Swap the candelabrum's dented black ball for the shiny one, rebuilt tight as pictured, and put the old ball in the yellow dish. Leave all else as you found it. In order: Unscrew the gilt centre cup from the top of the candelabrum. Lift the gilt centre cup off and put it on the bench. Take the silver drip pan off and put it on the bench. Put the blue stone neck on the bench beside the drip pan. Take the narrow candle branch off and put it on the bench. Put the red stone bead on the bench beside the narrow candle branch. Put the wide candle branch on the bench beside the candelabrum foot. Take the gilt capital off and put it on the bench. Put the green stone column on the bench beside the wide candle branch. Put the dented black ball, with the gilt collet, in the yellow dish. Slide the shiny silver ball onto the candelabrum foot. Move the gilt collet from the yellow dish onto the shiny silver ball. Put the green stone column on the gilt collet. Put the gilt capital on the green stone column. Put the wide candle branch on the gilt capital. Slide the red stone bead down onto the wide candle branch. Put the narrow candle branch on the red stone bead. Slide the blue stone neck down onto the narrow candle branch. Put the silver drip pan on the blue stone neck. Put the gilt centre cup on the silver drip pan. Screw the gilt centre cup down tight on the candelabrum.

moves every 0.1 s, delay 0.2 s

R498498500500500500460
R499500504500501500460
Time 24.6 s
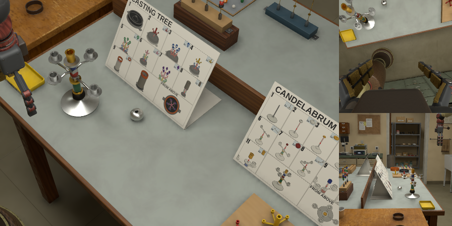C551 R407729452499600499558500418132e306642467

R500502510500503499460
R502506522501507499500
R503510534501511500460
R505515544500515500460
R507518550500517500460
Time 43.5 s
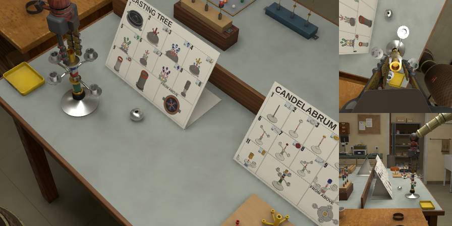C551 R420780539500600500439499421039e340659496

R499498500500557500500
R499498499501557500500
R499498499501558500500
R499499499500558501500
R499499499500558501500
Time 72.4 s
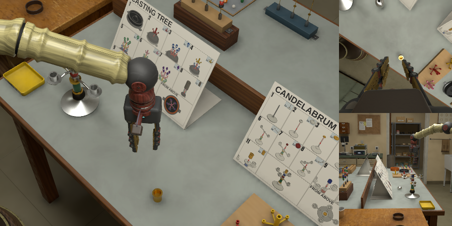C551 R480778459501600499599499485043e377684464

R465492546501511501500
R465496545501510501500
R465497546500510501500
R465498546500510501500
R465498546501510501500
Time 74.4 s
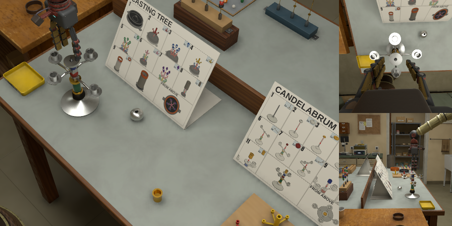C551 R420775539500600499571499429068e338659495

hold
hold
R499498499
hold
R500499498
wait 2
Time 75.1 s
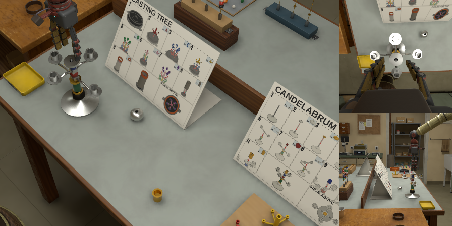C551 R420775539500600500571500429068e338659495

hold
R499504499
R499510499
R499518498
R499521498500500500469
R499518498
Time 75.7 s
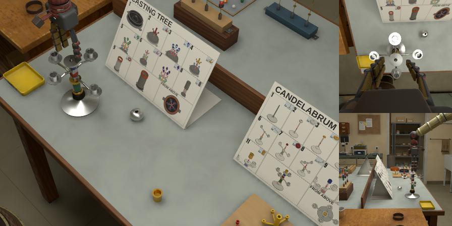C551 R420778539500600500571500429068e339660495

R499510499
R499503499
hold
hold
hold
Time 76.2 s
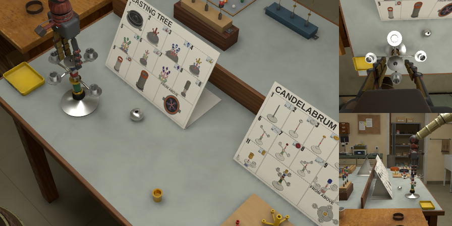C551 R420785539500600500571500429051e341662496

hold
hold
R499492499
R499484499
R500470499
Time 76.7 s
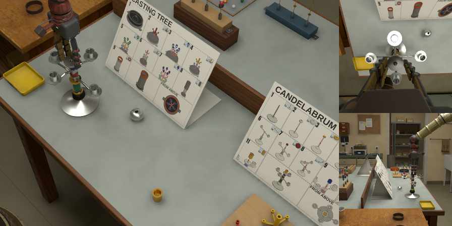C551 R420785539500600500571500429050e341662496

R502461497
R512457487
R523463476
R534477465
R539492459
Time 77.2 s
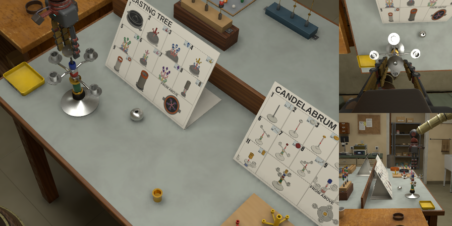C551 R423768535500600500571500429049e338658492

R541499457
R541499457
R540498457
R539499458
R539499458
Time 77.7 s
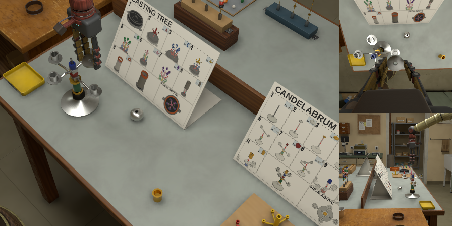C551 R444765515499600500571501429049e351663486

R540499459
R540499459
R539501459
R539503459
R538508460
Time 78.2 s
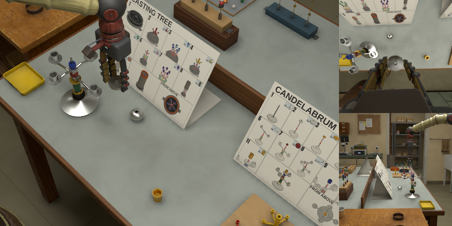C551 R465765494499600500570501429049e367673478

R536516462
R533525464
R528535470
R523542475
R516549482
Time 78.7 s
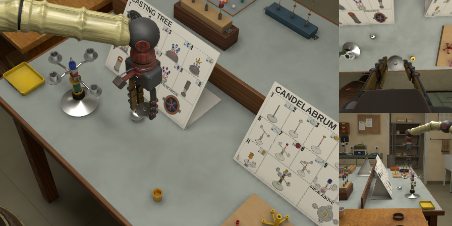C551 R485773474498600500570501429049e383692470

R510553488500500498500
R504555495
R501556498
R499557500
R498557501
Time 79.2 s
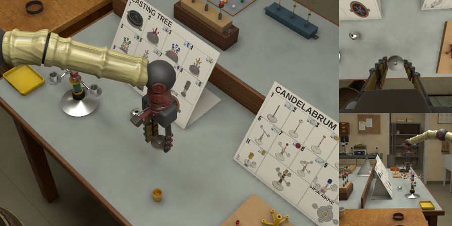C551 R493800466499600500570501429049e391707467

R497552501
R497546501
R497536501
R497526501
R498516501
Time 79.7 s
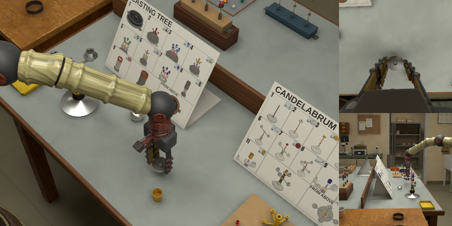C551 R493828466499600500570501429049e396720467

R497511501
hold
hold
R498501500500500500516
hold
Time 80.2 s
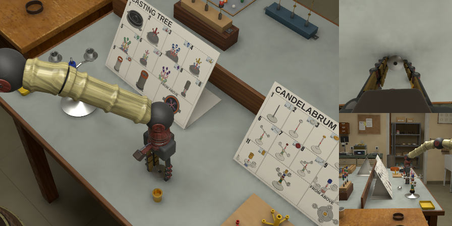C551 R493835466500600500571500429049e396723467

hold
hold
hold
R498499501
hold
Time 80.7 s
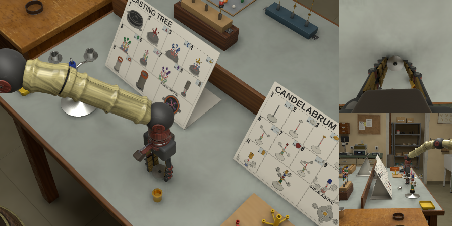C551 R493835466500600500571500429062e396724467

hold
hold
hold
R498492500
R498484500
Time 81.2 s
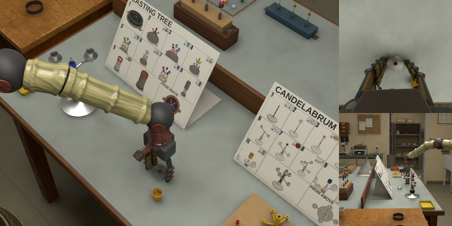C551 R493835466500600500571500429065e396724467

R499469500
R499458500
R499448500
R498444500
R497441502
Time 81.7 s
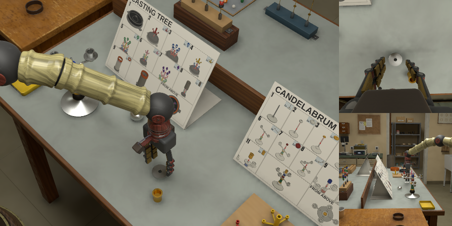C551 R493820466500600500571500429066e394714467

R495442504
R491444509
R486446513500500500476
R480450520
R473455526
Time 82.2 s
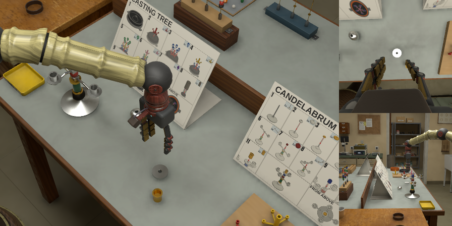C551 R490792469501600500570500429066e386698469

R468464532
R464473535
R461483538
R461488539
R460493540500500502500
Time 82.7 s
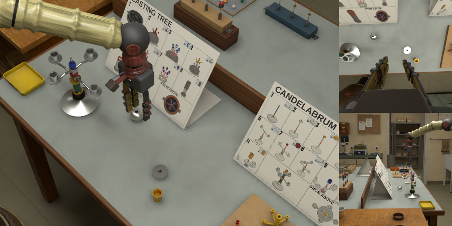C551 R474776485501600500570499429042e372679476

R459496540
R459498540
R459498540
R459498540
R459498540
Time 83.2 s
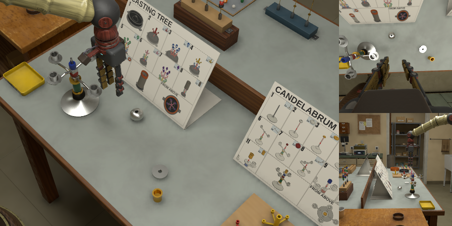C551 R453774506500600499570499429042e357668484

R459498540
R459498540
R460498539
R462498537
R467498532
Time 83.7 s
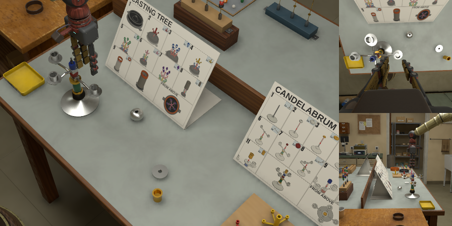C551 R433775526501600499570499429042e344661491

R473499526
R482499517
R489499510
R495498504
R498498500
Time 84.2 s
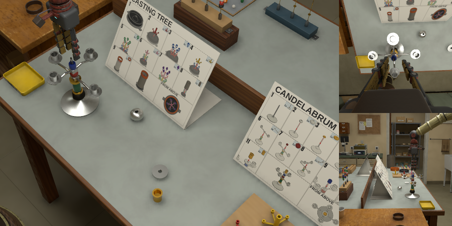C551 R421775538500600499570499429042e338659494

hold
hold
R499503499
R499510499
R499520499
